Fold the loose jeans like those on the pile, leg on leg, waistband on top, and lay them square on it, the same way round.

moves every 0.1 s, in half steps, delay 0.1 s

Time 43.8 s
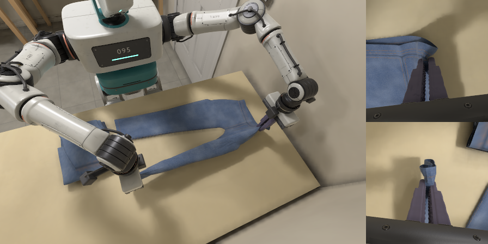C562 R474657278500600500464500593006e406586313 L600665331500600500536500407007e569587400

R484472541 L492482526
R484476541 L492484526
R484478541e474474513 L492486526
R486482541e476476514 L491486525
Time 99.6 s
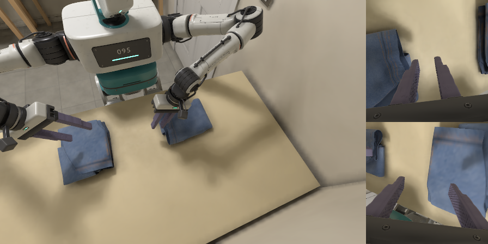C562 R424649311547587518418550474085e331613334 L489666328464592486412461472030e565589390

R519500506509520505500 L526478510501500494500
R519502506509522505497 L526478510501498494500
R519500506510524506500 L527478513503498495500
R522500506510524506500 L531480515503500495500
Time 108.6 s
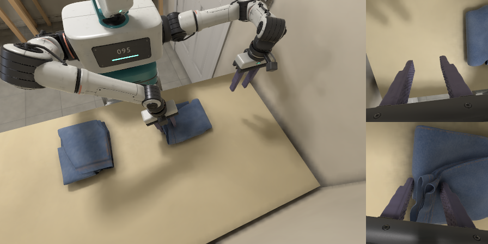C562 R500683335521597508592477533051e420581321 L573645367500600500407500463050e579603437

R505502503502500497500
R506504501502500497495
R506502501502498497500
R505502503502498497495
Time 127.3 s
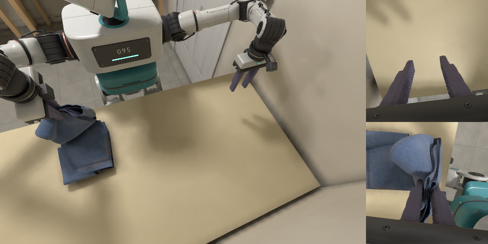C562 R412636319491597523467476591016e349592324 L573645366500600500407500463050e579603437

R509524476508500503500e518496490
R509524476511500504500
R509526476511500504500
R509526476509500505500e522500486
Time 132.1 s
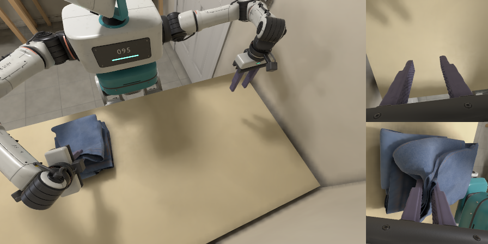C562 R422663294479582553473443577016e380600307 L573645367500600500407500463050e579603437

R504516494
R503518497503500501500
R501518497503498501500
R501518497503498501500
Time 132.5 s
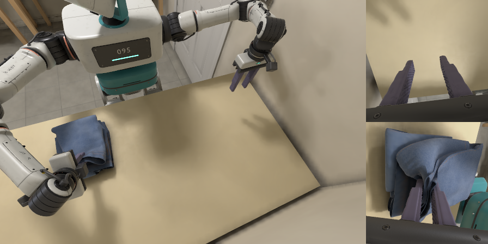C562 R423667293478580555473441576016e383603306 L573645367500600500407500463050e579603437

R501518497503500501500
R502516499503500501500
R500514500
R500512500502500499500
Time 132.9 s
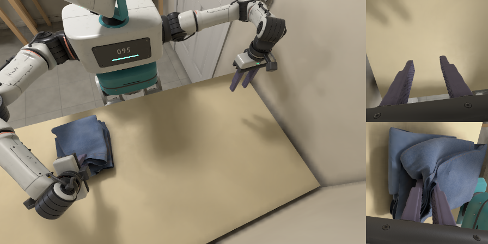C562 R423670293477579557474439575016e385605306 L573645367500600500407500463050e579603437

hold
R500506500
hold
hold
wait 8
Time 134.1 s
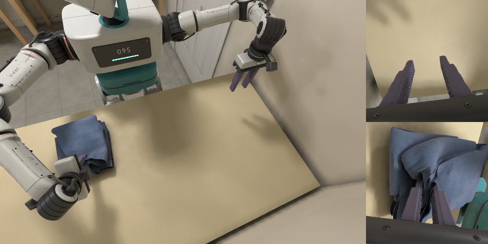C562 R423670293477579557474438574016e385606306 L573645367500600500407500463050e579603437

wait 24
R499500498500500500504
R499498498498500501510
R499498498497500499503
R499496498497500499513
R501494497
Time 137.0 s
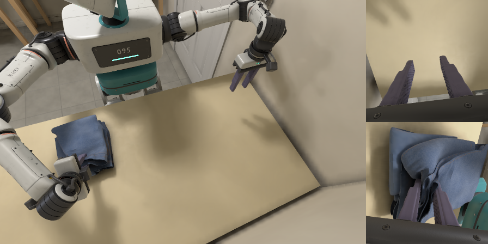C562 R423670293477579557474439575027e385605306 L573645367500600500407500463050e579603437

R501494497499500498510
R503496497497500497500
R502496495495500498500
R502496490492500497497
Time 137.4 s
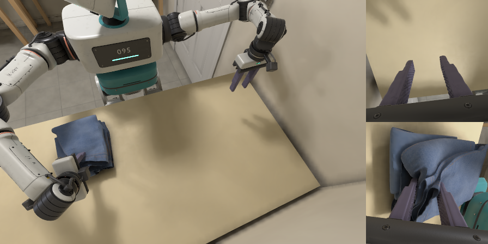C562 R424669292478580556473440575037e384604306 L573645367500600500407500463050e579603437

R504498485489500496500e495484504
R508498479489500496509
R511498476488500497500
R511500471487500495500
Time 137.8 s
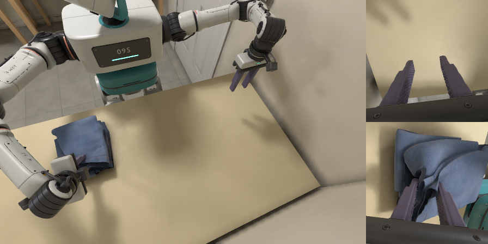C562 R425668288481585549472447580035e384602307 L573645367500600500407500463050e579603437

R511500469489500494500
R512500468487500495500
R514500468487500495500
R514498468487500495500
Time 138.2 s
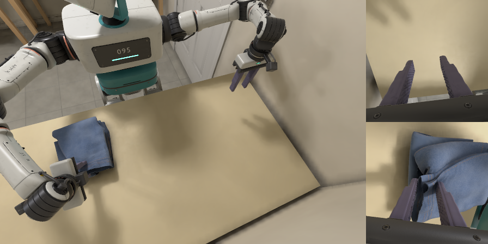C562 R428668282484590541470456584036e385601307 L573645367500600500407500463050e579603437

R512498468488500497500
R511498471489500496500
R509498476489500494500
R507498482487500495500
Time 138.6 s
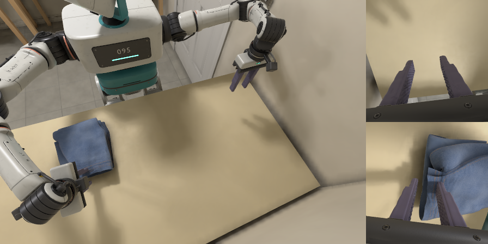C562 R430667275487593533469464588036e386600307 L573645367500600500407500463050e579603437

R505496487489500496500
R502494490492500497500
R501490493495500498500
R502482495495500498500
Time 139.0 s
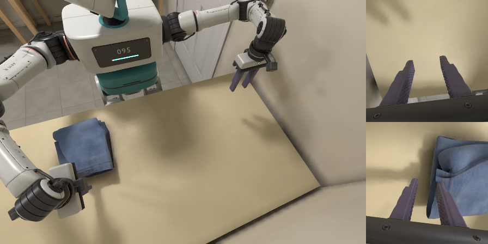C562 R431666273490596527468471590036e385599307 L573645367500600500407500463050e579603437

R503478497495500498500
R501474497
R501474497497500499500
R501474497495500498500
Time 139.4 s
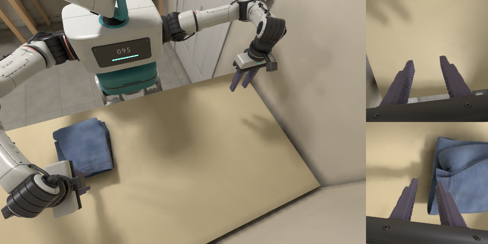C562 R432661272491597523467475591036e384596308 L573645367500600500407500463050e579603437

R500476500
R500484500
hold
hold
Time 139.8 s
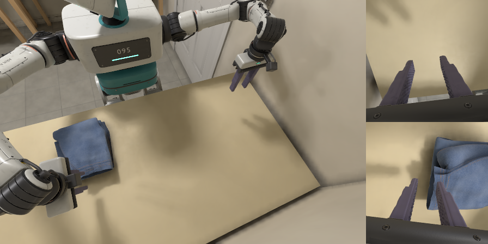C562 R432657271492597521467477592036e383594309 L573645367500600500407500463050e579603437

hold
hold
R497504493
R495510485
R495512483
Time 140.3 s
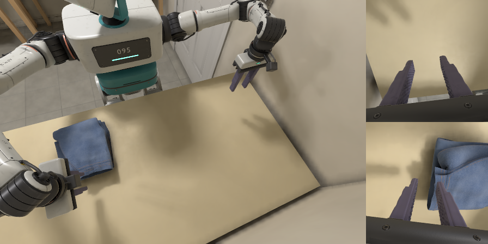C562 R431658270492597522467477592036e384595309 L573645367500600500407500463050e579603437

R495514483
R494516485
R494518485
R493520488
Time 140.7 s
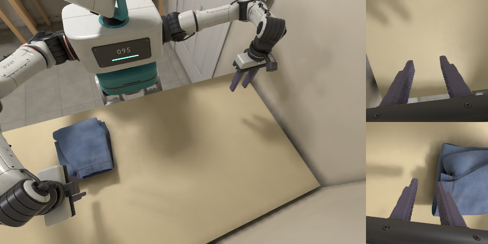C562 R430661267492597522467477592036e385597308 L573645367500600500407500463050e579603437

R492526492
R491532495e491508500
R491536495e493508499
R492540497
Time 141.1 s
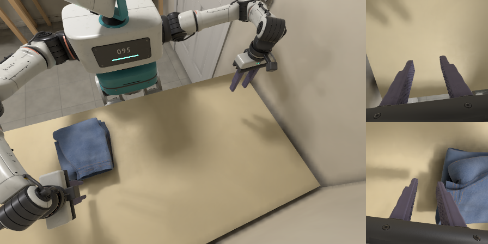C562 R428668265492597521467477592036e384600307 L573645367500600500407500463050e579603437

R493540499
R495530498
R496518500
R496510506
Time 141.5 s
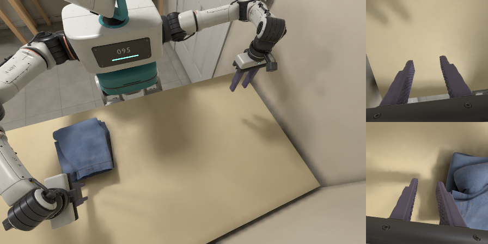C562 R427674265492597522467477592036e383602306 L573645367500600500407500463050e579603437

R496506511
R495502513
R495500513
R496500511
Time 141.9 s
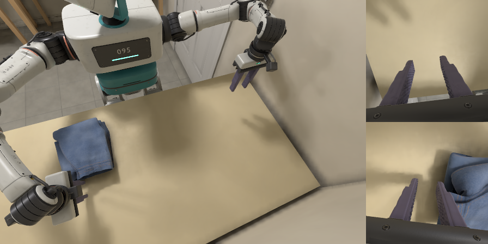C562 R426675267492597521467477592036e380602307 L573645367500600500407500463050e579603437

R498498510
R497498508
R497500508
R497500508
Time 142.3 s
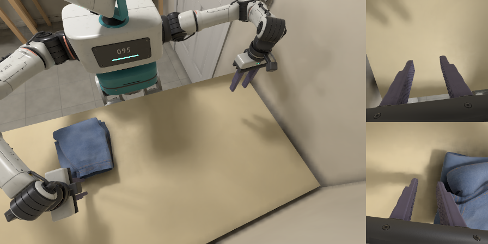C562 R425675269492597521467477592036e378602308 L573645367500600500407500463050e579603437

R497500508
R497500508
R497500508
R498500505
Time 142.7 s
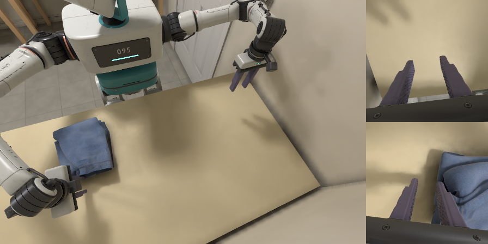C562 R424675271492597521467477592036e376601308 L573645367500600500407500463050e579603437

R500500504
hold
hold
R498500501
hold
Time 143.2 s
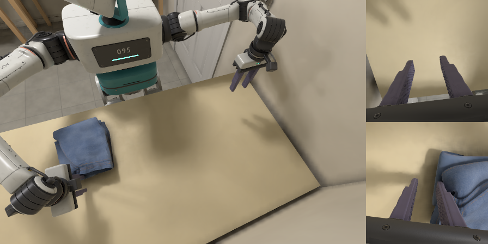C562 R424675271492597521467477592036e375601308 L573645367500600500407500463050e579603437

R500500500
R504498494
R506496489498500501500
R505494487
